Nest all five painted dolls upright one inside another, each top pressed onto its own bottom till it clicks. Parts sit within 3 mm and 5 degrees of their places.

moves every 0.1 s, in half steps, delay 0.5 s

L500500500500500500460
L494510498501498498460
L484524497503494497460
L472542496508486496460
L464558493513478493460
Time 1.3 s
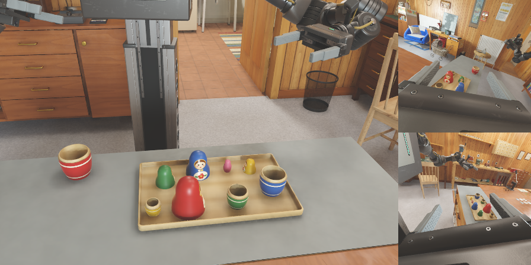C533 R408547456598517492499460408110e316577504 L554557426412507453453497588110e598561521

L461564490514474490460
L463564491516470488467
L467558492516468488500
L469554492516468488500
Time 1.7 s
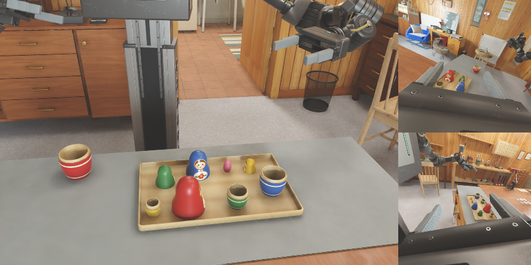C533 R408547456598517492499460408110e316577503 L552560426414509450450497586086e597563522

L471552493516470488500
L471552493516470488500e468538509
L471552493516470488500
L473550492516468488500
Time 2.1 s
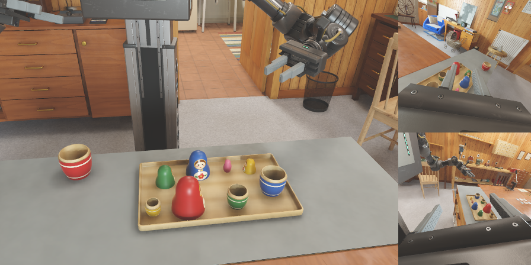C533 R408547456598517492499460408110e316577503 L544573424426521436434492574031e591573528

L473550492516468488500
L473550492518468489500
L473552492518470489500
L473554492516470488500
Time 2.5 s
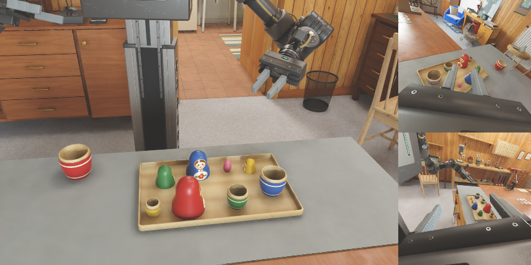C533 R408547456598517492499460408110e316577503 L538584422443534425418490557031e585581531

L471558491516470488500
L468562490516470488500
L468562490514472490500
L469560491511476491500
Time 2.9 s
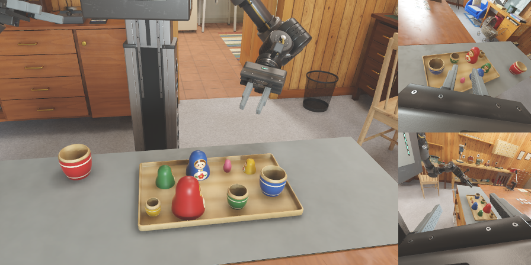C533 R408547456598517492499460408110e316577503 L531596420467549420406492534031e576590528

L475552492511482493500
L485538493508488494500e419532517
L495522496e454516513
hold
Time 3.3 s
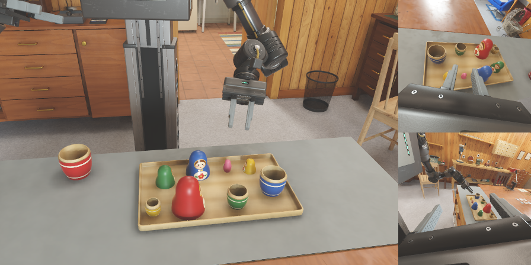C533 R408547456598517492499460408110e316577503 L526607418486559420401496515031e565597524

hold
hold
hold
L499512491
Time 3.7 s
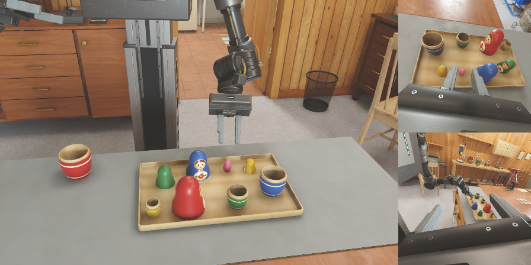C533 R407547456598517492499460408110e316577503 L521617416497564424400500504031e545607526

L498524485
L498534479
L499536477
L498532480
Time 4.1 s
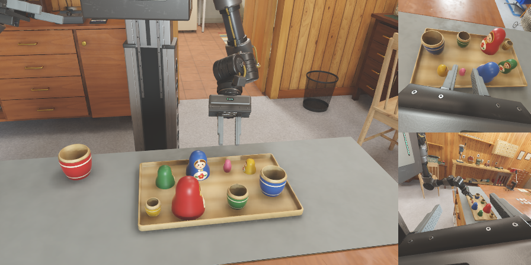C533 R408547456598517492499460408110e316577503 L521617416497564423400500503031e543608527

L498520487
L500510494
hold
hold
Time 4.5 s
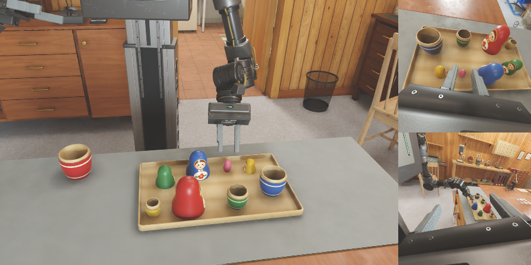C533 R408547456598517492499460408110e316577503 L521623413497564423400500503031e541608527

L499498502500500500476
hold
L500500500
hold
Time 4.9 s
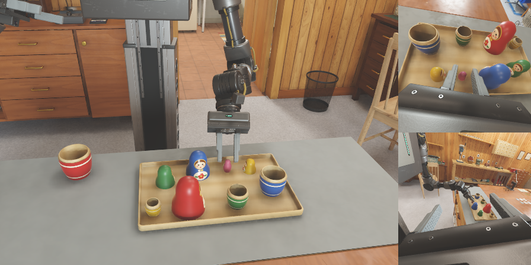C533 R408547456598517492499460408110e316577503 L521627410498564423400500503031e541609526

hold
hold
L500480500e493502496
L497458497e491502482
L482436484e484500457
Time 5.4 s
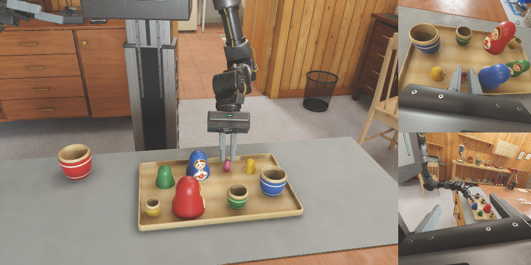C533 R408547456598517492499460408110e316577503 L521627411498564423400500503014e541608526

L466428468500504500500e469500432
L444432451500506500500e454498411
L427444438500508500500e452492404
L417460430500510500500e466482406
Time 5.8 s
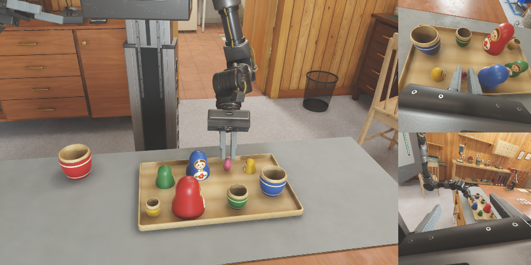C533 R408547456598517492499460408110e316577503 L520622411498564423400500503014e540609525

L416470428500510500500
L414482427500510500500
L412492425500510500500
L414508427499510502500
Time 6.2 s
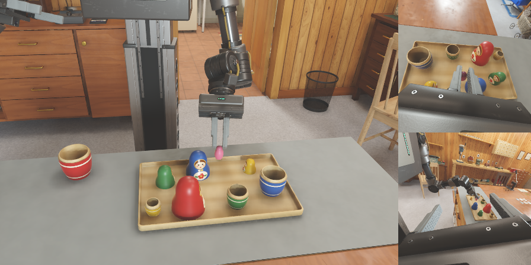C533 R408547456598517492499460408110e316577503 L512610403495564423400500506014e535609513

L417520430499510502500e474468435
L434536444500508500500e476476455
L450548459500506500500
L471548478
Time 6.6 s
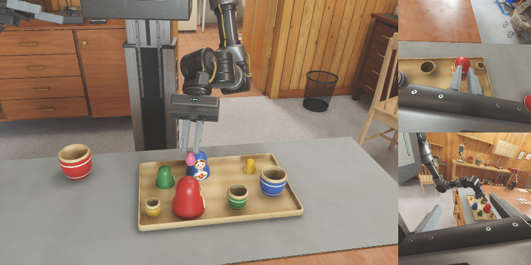C533 R408547456598517492499460408110e316577503 L492605386490564424401501514014e530601489

L488538490
L499520497
hold
hold
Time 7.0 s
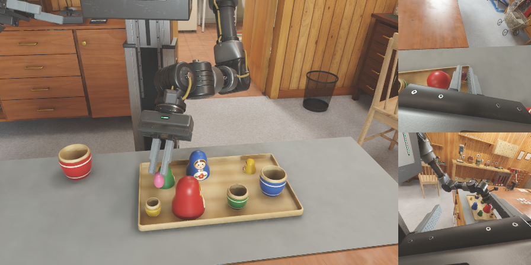C533 R407548456598517492499460408110e316577503 L478611373486565425402501519014e526595478

hold
L501512503
L501524503497500501500
L501534503
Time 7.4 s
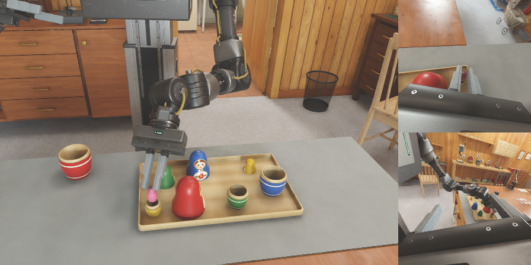C533 R408547456598517492499460408110e316577503 L476616372485564425402500520014e526595477

L500536500
L500532500
L499522502e494506506
L501512503
hold
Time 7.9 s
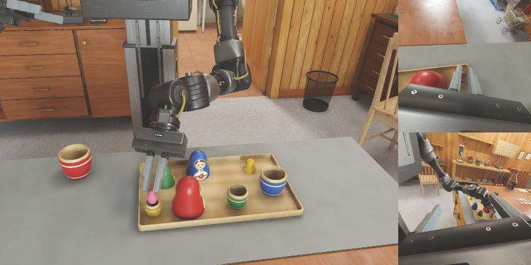C533 R408547456598517492499460408110e316577503 L476619372485564425402500520014e527595478

L500500500
hold
hold
hold
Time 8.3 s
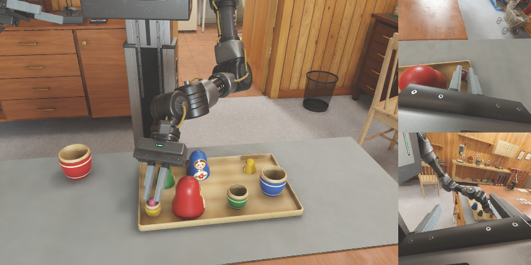C533 R408547456598517492499460408110e316577503 L476625372485564424402500520014e527596479

L500500500500500500514
hold
hold
hold
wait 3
